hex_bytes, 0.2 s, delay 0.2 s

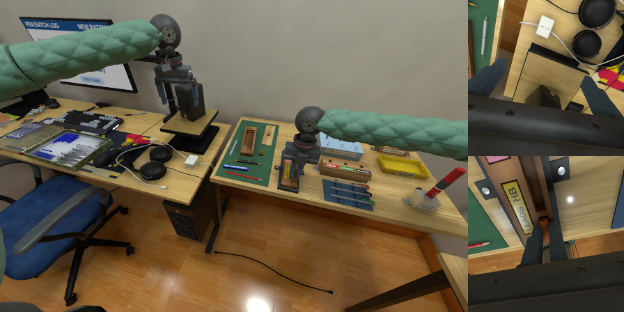R 220 484 434, -4 99 -16, 96 0 -27, 11. L -198 287 618, 0 100 0, -99 0 13, 110. Camera 522, 0 67 74, 100 0 0

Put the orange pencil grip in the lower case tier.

800800800800800800E9F800800800800800800000
